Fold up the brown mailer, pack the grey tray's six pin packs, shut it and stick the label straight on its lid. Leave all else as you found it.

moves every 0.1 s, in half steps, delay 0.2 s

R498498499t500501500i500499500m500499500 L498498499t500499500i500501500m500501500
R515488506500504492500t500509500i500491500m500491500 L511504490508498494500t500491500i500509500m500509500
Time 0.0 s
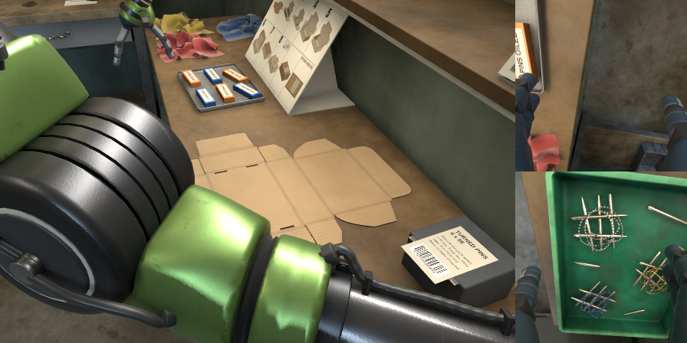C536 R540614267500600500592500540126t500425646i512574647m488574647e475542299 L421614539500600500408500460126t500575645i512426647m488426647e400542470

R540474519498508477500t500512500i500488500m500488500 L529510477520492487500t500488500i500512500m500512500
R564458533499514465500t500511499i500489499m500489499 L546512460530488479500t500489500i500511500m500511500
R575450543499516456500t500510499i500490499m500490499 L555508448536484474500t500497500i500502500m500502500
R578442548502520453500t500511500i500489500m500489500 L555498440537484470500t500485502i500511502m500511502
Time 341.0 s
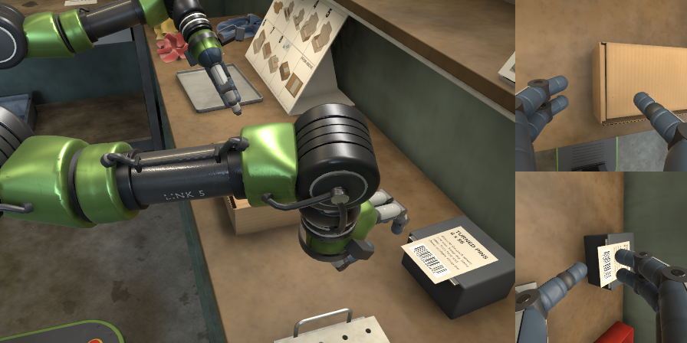C536 R542604352560562551557422528030t500476645i512523647m488523647e431559332 L488603448542589484516475404070t500544646i512457647m488457647e380567447

hold
hold
hold
hold
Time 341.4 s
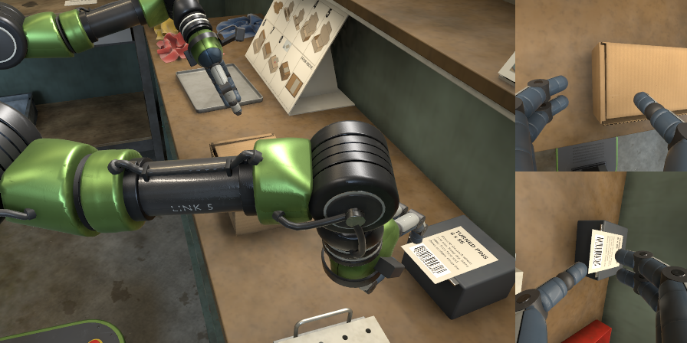C536 R546603347560559554544419539030t500476645i512523647m488523647e434557330 L488603448542589484516475404070t500544646i512457647m488457647e380567447

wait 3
R496496499
hold
hold
R496496499
hold
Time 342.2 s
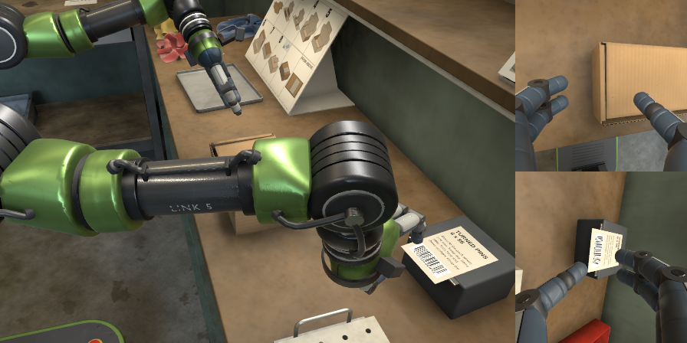C536 R546603346560559554544419539030t500476645i512523647m488523647e434558330 L488603448542589484516475404070t500544646i512457647m488457647e380567447

hold
R499502502
R510520509499500502500
R521540516497500503500
R529556522495500505500
R535564526495500505500
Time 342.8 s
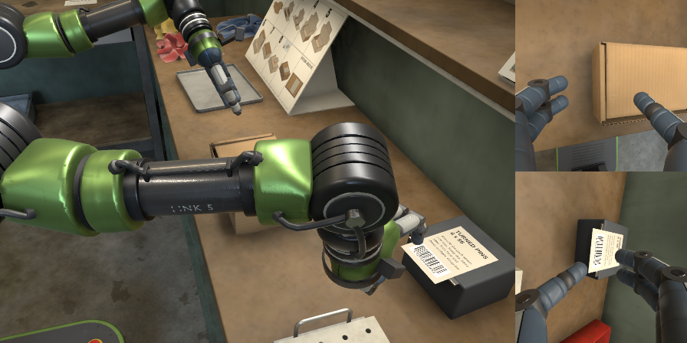C536 R547605347560559554544419539030t500476645i512523647m488523647e434557330 L488603448542589484516475404070t500544646i512457647m488457647e380567447

R537554524
R537542522
R537528518501502498500
R535518518503502497500
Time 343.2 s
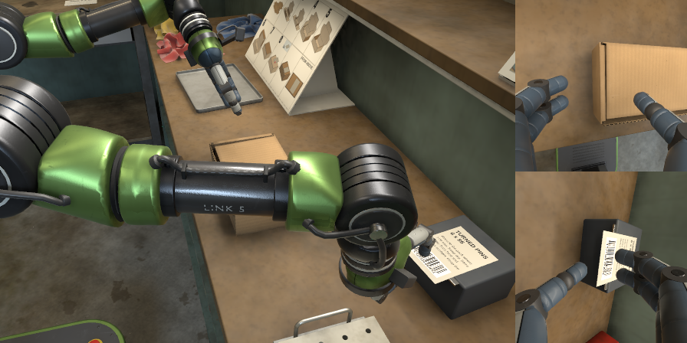C536 R552614351558562553546421541030t500476645i512523647m488523647e441553331 L488603449542589484516475404070t500544646i512457647m488457647e380567447

R526510513
hold
hold
hold
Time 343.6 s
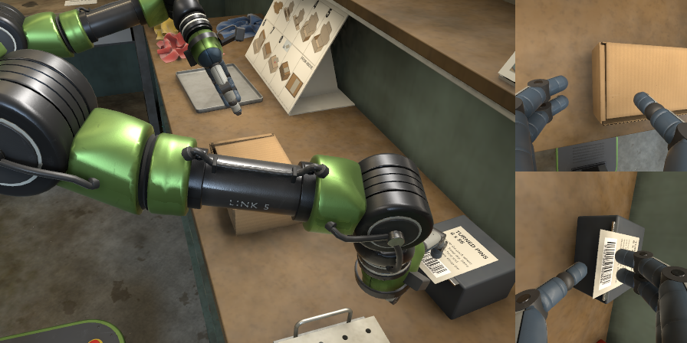C536 R558618353559560553545420540030t500476645i512523647m488523647e449547332 L488603448542589484516475404070t500544646i512457647m488457647e380567447

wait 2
Rt500504500i500494500m500495500
hold
Rt500504500i500494500m500495500
Rt500504500i500494500m500495500
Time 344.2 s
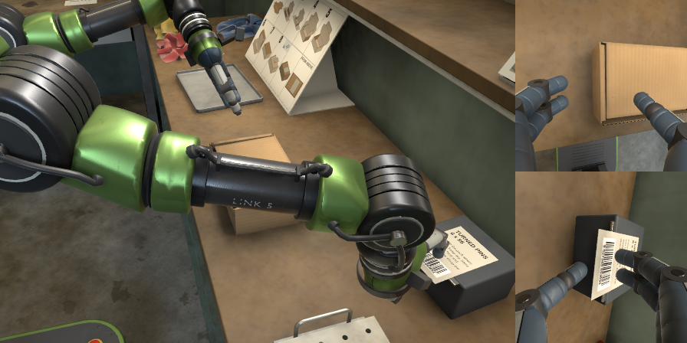C536 R559618353560560553545420540028t500477645i512522647m488522647e450546332 L488603448542589484516475404070t500544646i512457647m488457647e380567447

Rt500504500i500494500m500495500
Rt500504500i500494500m500495500
Rt500504500i500494500m500495500
Rt500504500i500494500m500495500
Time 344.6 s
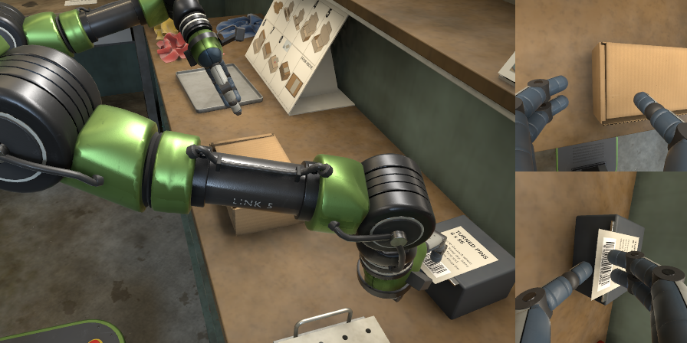C536 R559618353560560553545420540016t500482645i512514647m488516647e450546332 L488603448542589484516475404070t500544646i512457647m488457647e380567447

Rt500504500i500494499m500495500
Rt500504500i500495499m500495500
Rt500499500i500499500m500495500
Rt500501500i500499500m500499500
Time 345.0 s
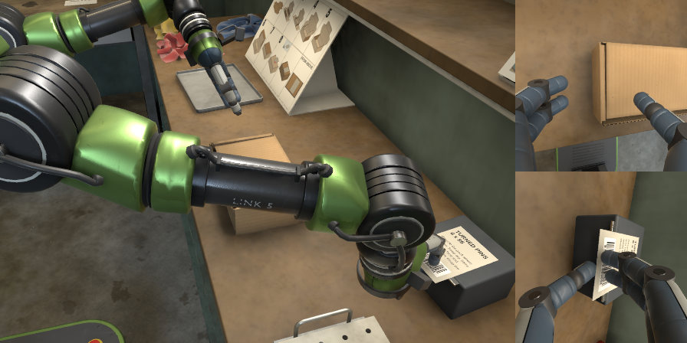C536 R559618353560560553545420540005t500487645i512508647m488510647e450546332 L488603448542589484516475404070t500544646i512457647m488457647e380567447

Rt500512495i500490496m500492496
Rt500523488i500482491m500485492
Rt500529482i500476486m500479488
Rt500527483i500475486
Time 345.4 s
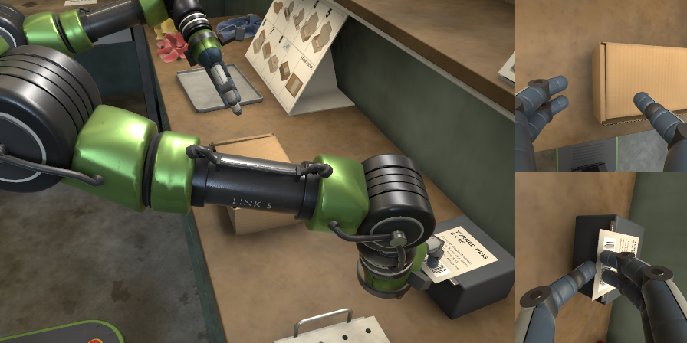C536 R559618353560560553545420540001t500488645i512507647m488507646e450546332 L488603448542589484516475404070t500544646i512457647m488457647e380567447

Rt500525484i500474485
Rt500524485
hold
hold
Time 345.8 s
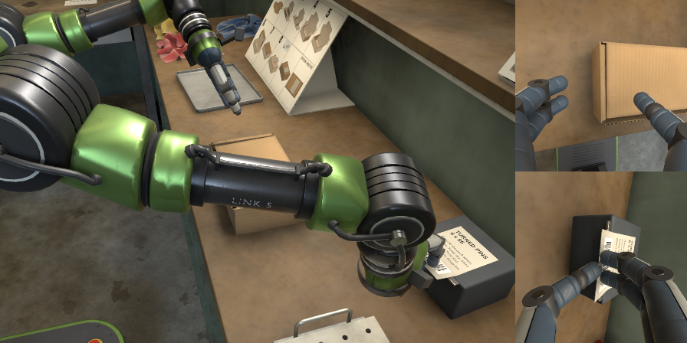C536 R559617354560559554545419539000t500492643i512507646m488505645e450546332 L488603449542589484516475404070t500544646i512457647m488457647e380567447

R483482493503500495500
R468458487509500488500
R451428481518498480500
R442402476524498471500
R440388478528500466500
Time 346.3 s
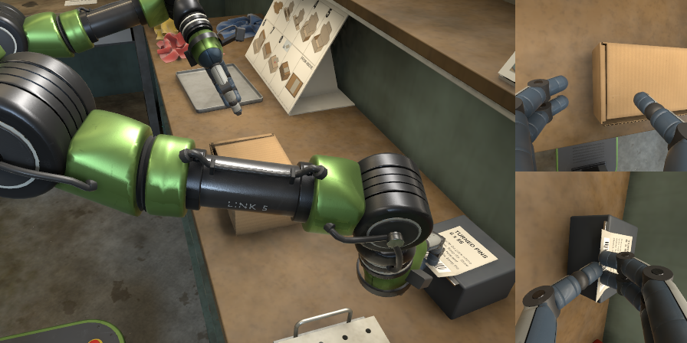C536 R558615353561557555543418537000t500493643i512505646m488504645e446549332 L488603449542589484516475404070t500544646i512457647m488457647e380567447

R444392479528500466500t500522487i500478487
R459420485521500475500
hold
R490478497
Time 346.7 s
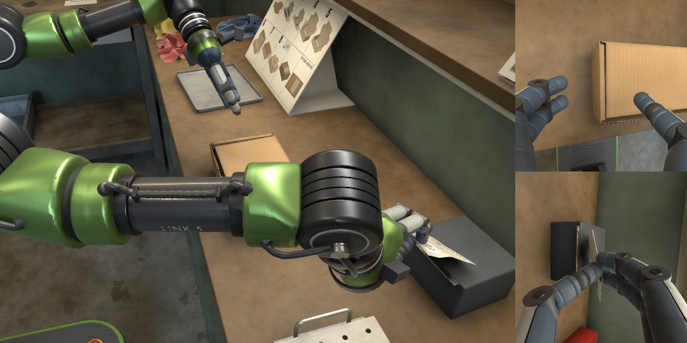C536 R549599349569539561530408526000t500493642i512504645m488505645e430559329 L488603448542589484516475404070t500544646i512457647m488457647e380567447

hold
hold
hold
hold
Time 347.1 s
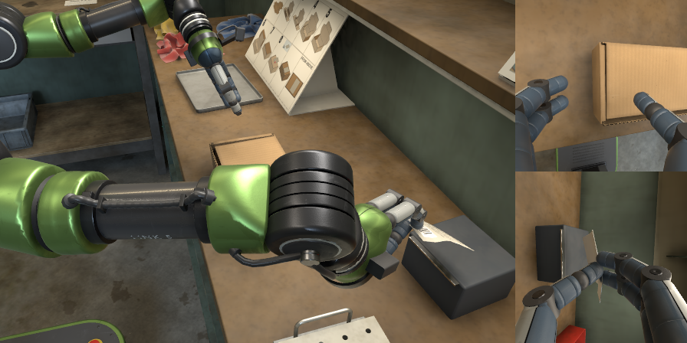C536 R547594349571532563524405521000t500493642i512504645m488505645e426562328 L488603449542589484516475404070t500544646i512457647m488457647e380567447

hold
R468498533502502499500 Lt500492500i500508500m500508500
R441498565505504497500 Lt500488500i500512500m500512500
R415498593505506495500 Lt500488500i500512500m500512500
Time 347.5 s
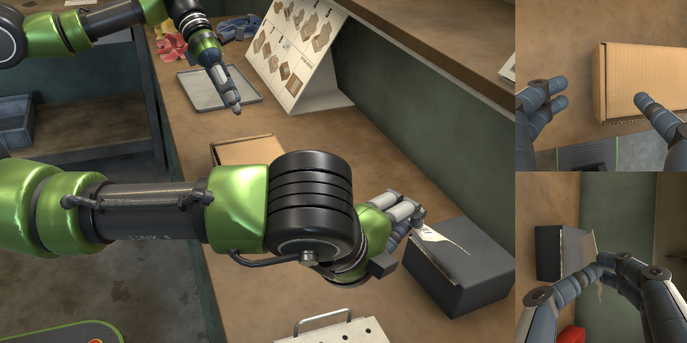C536 R547593348571531563523405521000t500493642i512504645m488505645e425562328 L488603448542589484516475404070t500544646i512457647m488457647e380567447

R404494603508506494500 Lt500488500i500512500m500512500
R401492608508506494500 Lt500487500i500512500m500512500
R401494606507506496500t500521488i500477486m500480489 Lt500491500
R403494607507508496500 Lt500491497i500507498m500507498
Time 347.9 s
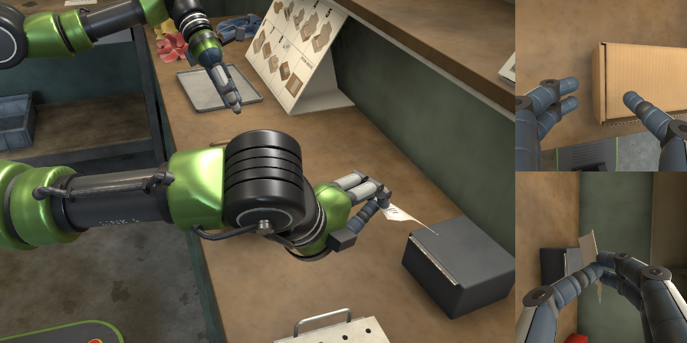C536 R537593360573529562522404518000t500493642i512504645m488505645e413566332 L488603448542589484516475404043t500531646i512470647m488470647e380567447

R404496605507508496500 Lt500496500i500503500m500503500
R402496604507506496500 Lt500493498i500505499m500505499
R402494604507506496500 L499498496498500501500t500485494i500512496m500512496
R401494606508506494500 L508490477491502512500t500498500i500502500m500502500
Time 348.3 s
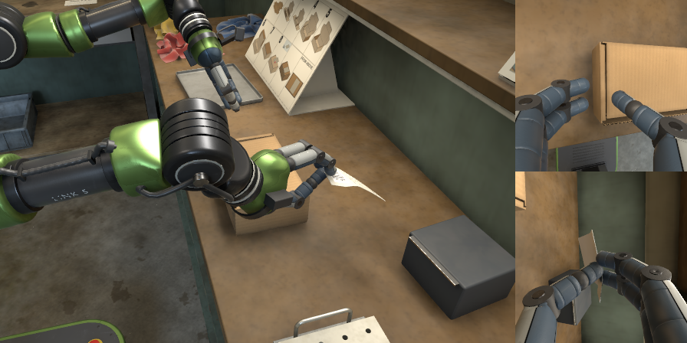C536 R522592377577525559521403513000t500493643i512504645m488505645e397569335 L488603449542589484516475404022t500519645i512480646m488480646e380567447

R401494606508506494500 L518484455482504522500t500506502
R404498605508506494500 L534488435475504531500t500509504
R411504600508506494500 L545502425475504533500m500497501
R436532584509504488500 L552530429481502526500i500499501
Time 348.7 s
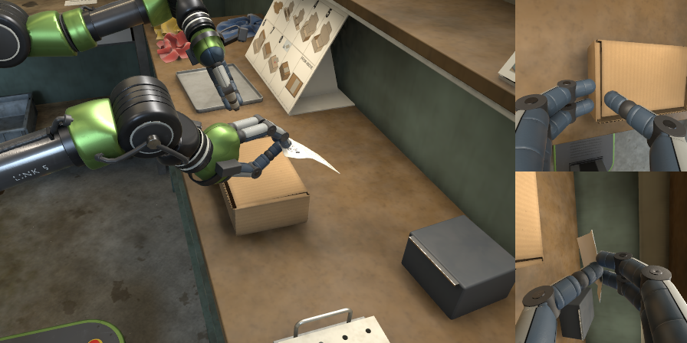C536 R506592394579521557519402509000t500493643i512504645m488505645e385570333 L489602446538590480516472405012t500514644i512484645m488485645e383567448

R462554564509502484500 L551550441488502515500
R481552539 L537546460
R491532518505500491500 L520528478
hold
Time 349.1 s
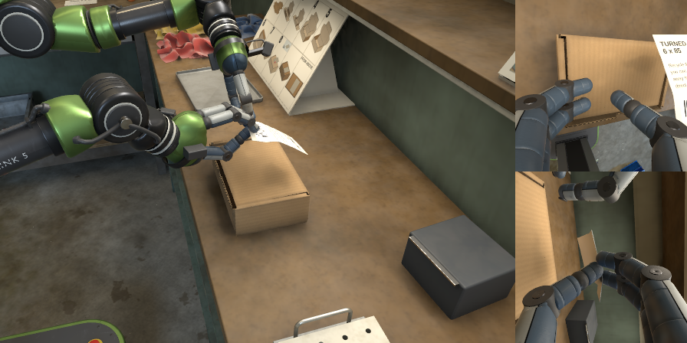C536 R496595408582514555514401504000t500493643i512504645m488505645e381570329 L497605435523592469520464409020t500519646i512482647m488482646e396562449

R496504501
hold
hold
R500518500499500504500
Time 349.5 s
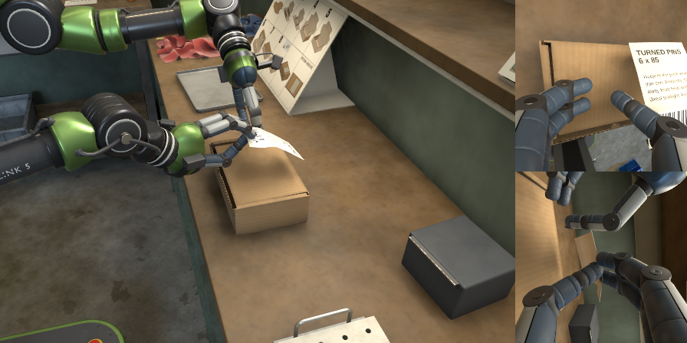C536 R495599410583510555510401502000t500493643i512504645m488505645e381570329 L499609432523592468520463409020t500519646i512482647m488482646e398561449

R500536500498500508500
R496546499495500517500
R492544498493500525500t500520489m500479488
R488534497489500534500
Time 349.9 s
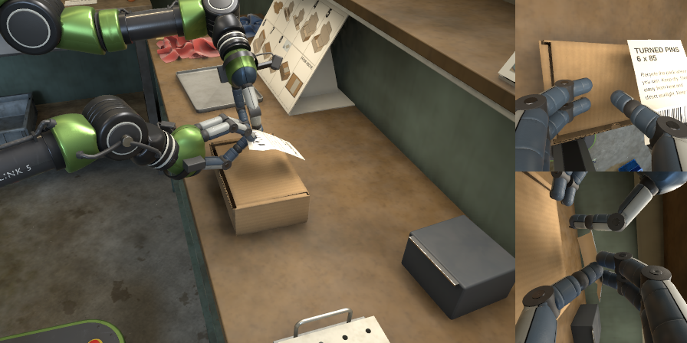C536 R495601410583511555512401503000t500493643i512504645m488505645e381570329 L499609432523592468520463409020t500519646i512482647m488482646e398561449

R488526497487500540500
R490516497489500543500
R494510498489500543500
R496504499488500544500
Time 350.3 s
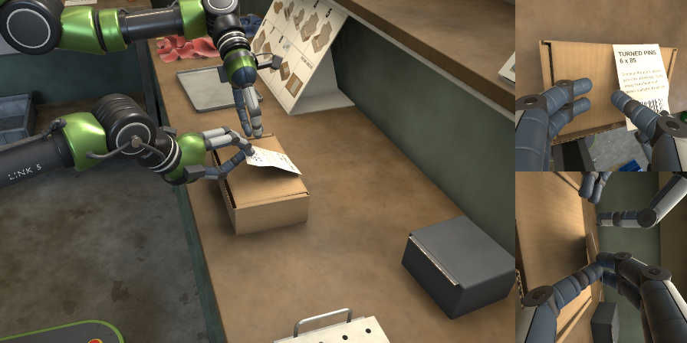C536 R494608410580527554527404507000t500493643i512503645m488505645e383570331 L499609432523592468520463409020t500519646i512482647m488482646e398561449

R498504499488500544500
R498502499488498544500
R498502499489498543500
R498500499492498531500
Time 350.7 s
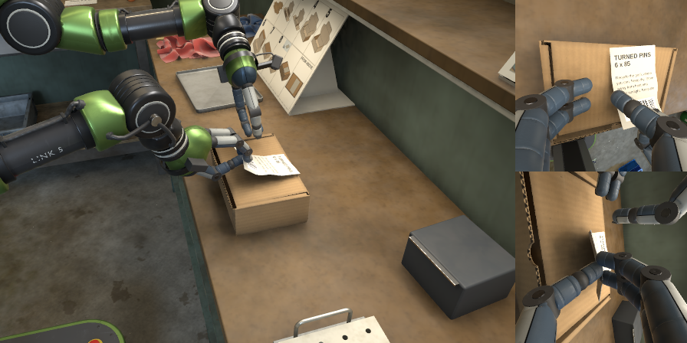C536 R493610410571548552549414513000t500493643i512503645m488505645e390570335 L499609432523592468520463409020t500519646i512482647m488482646e398561449

hold
hold
hold
Rt500515493i500480488m500483490
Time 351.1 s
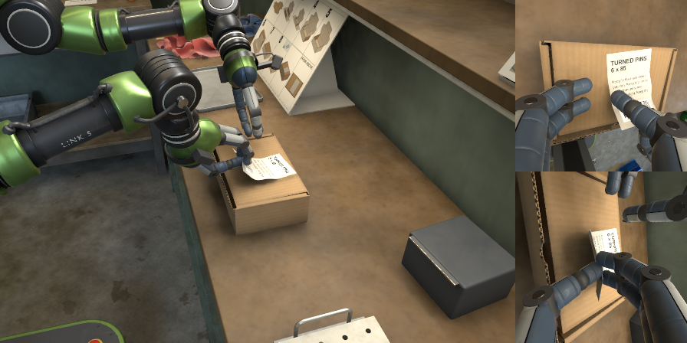C536 R493611410560563550564425518000t500493643i512503645m488505645e397569340 L499609432523592468520463409020t500519646i512482647m488482646e398561449

Rt500512495i500483490m500485492
hold
hold
hold
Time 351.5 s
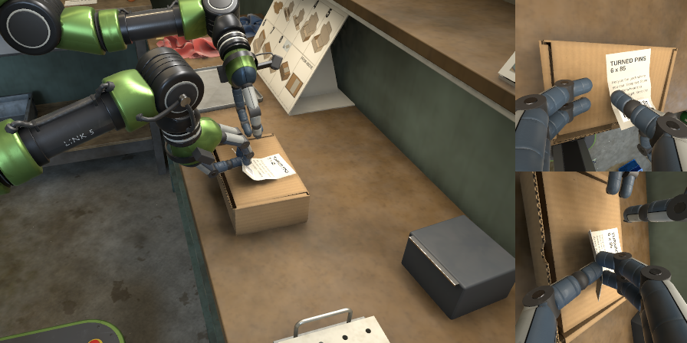C536 R492611410559563549565426518000t500493643i512503645m488505645e397569340 L499609432523592468520463409020t500519646i512482647m488482646e398561449

R499500498
hold
hold
R498492499504500486500
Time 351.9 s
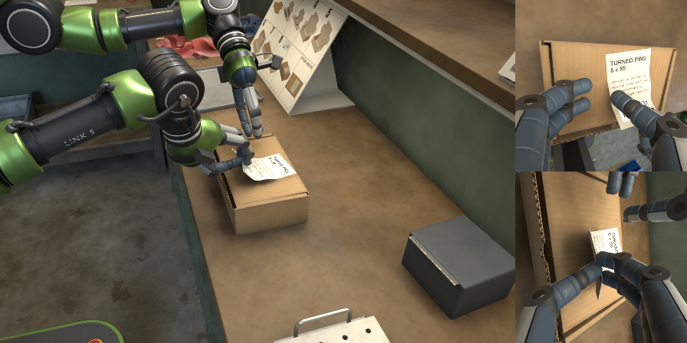C536 R493611410559563549565426518000t500492643i512503645m488505645e397569340 L499609432523592468520463409020t500519646i512482647m488482646e398561449

R498484499507502473500
R498478499511502459500
R498476499512500456500
R498474499512500454500t500514493i500482489m500484491
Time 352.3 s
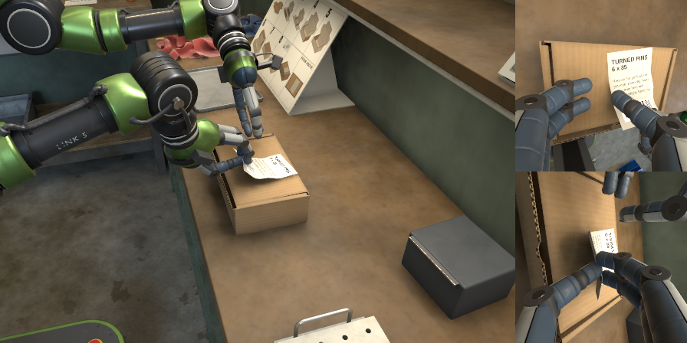C536 R493610409564558550559421516000t500492643i512503645m488505645e395570339 L499609432523592468520463409020t500519646i512482647m488482646e398561449

R500476500512500454500t500517492i500480488m500482490
R500476500512504454500t500514493i500482489m500484491
R500476500510510455500t500517492i500480488m500482490
R499476502509518459500t500516492i500481488m500483490
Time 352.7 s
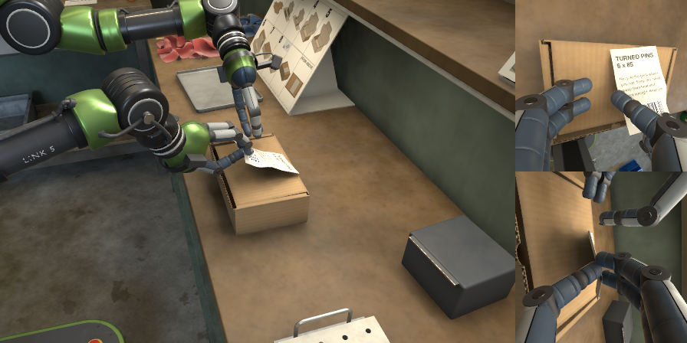C536 R493606410576537553537408510000t500492643i512503645m488505645e387570334 L499609432523592468520463409020t500519646i512482647m488482646e398561449

R497476503507526465500t500517492m500482490
R495482505506522477500t500512495i500484491m500485492
hold
R498494501
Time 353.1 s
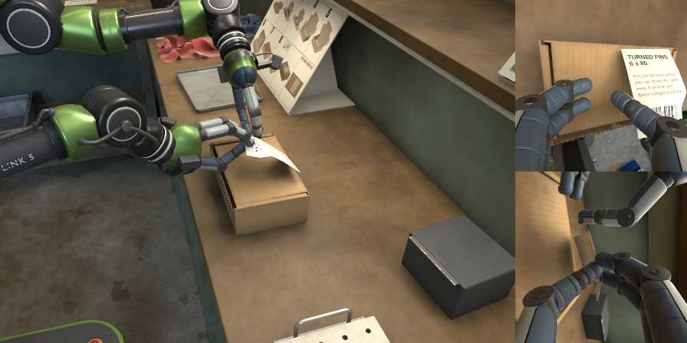C536 R494602410587517546517402504000t500492643i512503645m488505645e382570330 L499609432523592468520463409020t500519646i512482647m488482646e398561449

Rt500513494
hold
hold
R500518500499500504500
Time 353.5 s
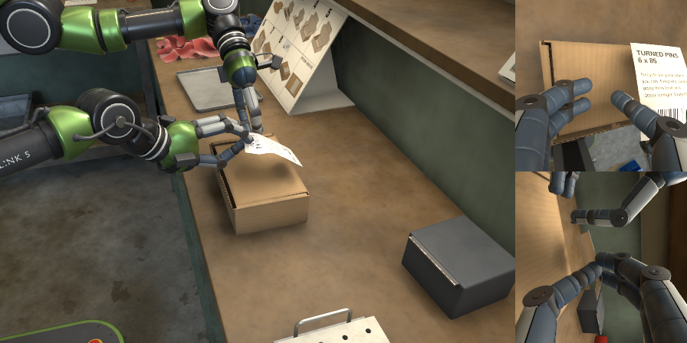C536 R494601410589514543514401502000t500492644i512503645m488505645e382570329 L499609432523592468520463409020t500519646i512482647m488482646e398561449

R500538500500500508500
R496544499496500522500
R490538497495500534500
R488526497494500544500
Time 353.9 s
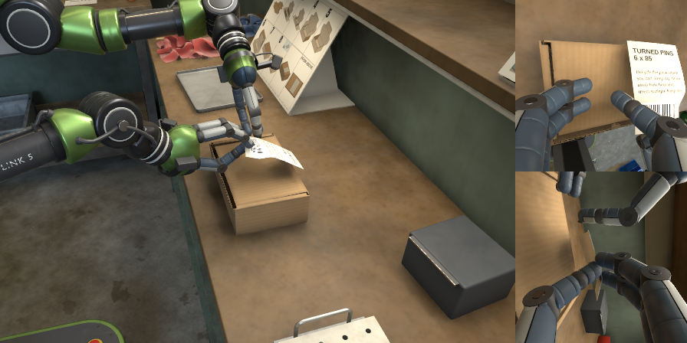C536 R494605410589516543517401502000t500492644i512503645m488505645e382570330 L499609432523592468520463409020t500519646i512482647m488482646e398561449

R490516499493500548500
R494508500495500550500t500516492i500482489m500483490
R496504501492498552500t500519490i500480488m500481489
R498502499492498552500t500521488i500478486m500479487
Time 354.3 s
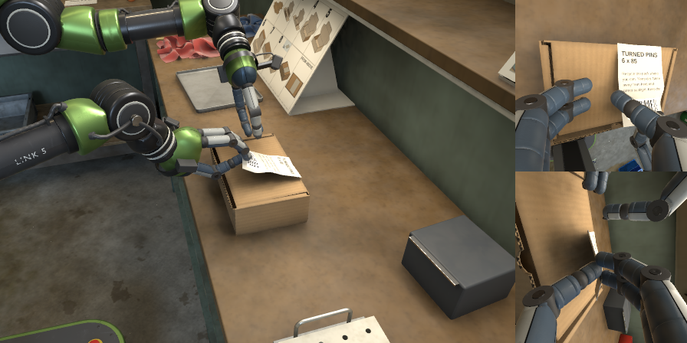C536 R493610410583537542538408505000t500492644i512502645m488505645e385570332 L499609432523592468520463409020t500519646i512482647m488482646e398561449

R498502499493498550500
R498502499495500536500
hold
Rt500519491i500480488m500481489
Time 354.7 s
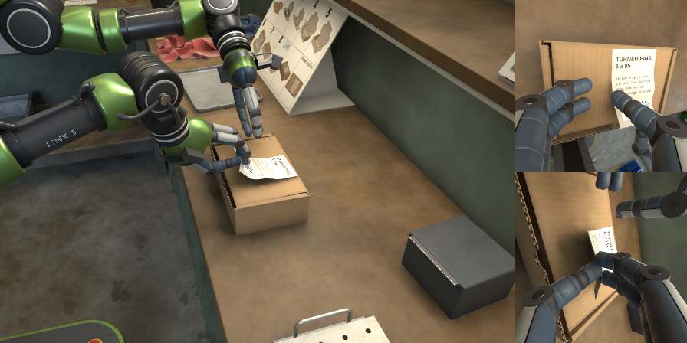C536 R492611410570559541562422508000t500492643i512502645m488504645e393570338 L499609432523592468520463409020t500519646i512482647m488482646e398561449

Rt500513494i500484491m500485492
Ri500485491
Rt500513494
hold
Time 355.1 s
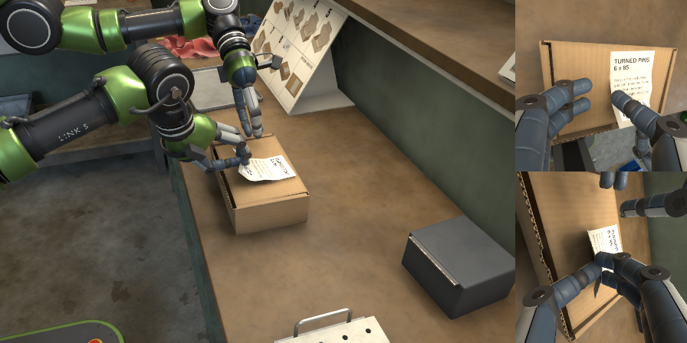C536 R492611410566564540566426509000t500492644i512502645m488504645e396569340 L499609432523592468520463409020t500519646i512482647m488482646e398561449

R497500503502504501500
R495498505502508501500
R494498509500510500500
R494498509500512500500
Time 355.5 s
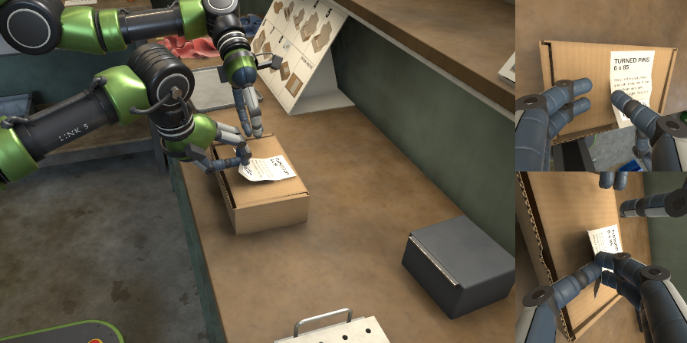C536 R492611410566564539567426508000t500492644i512502645m488504645e396569340 L499609432523592468520463409020t500519646i512482647m488482646e398561449

hold
hold
hold
hold
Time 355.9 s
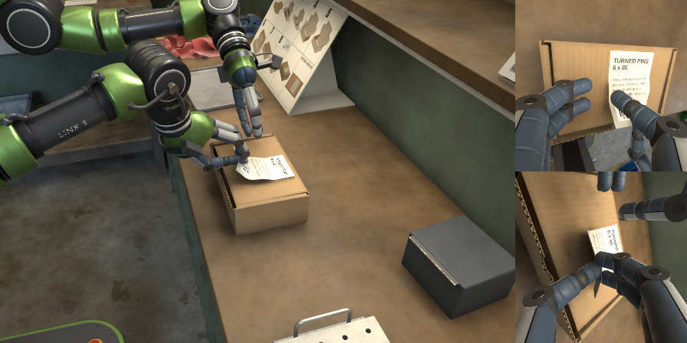C536 R491611411568564536567426504000t500492644i512502645m488504645e396569340 L499609432523592468520463409020t500519646i512482647m488482646e398561449

hold
L523502469497500505500
L548508438494500509500
L567512412491500512500
L566518406493500512500
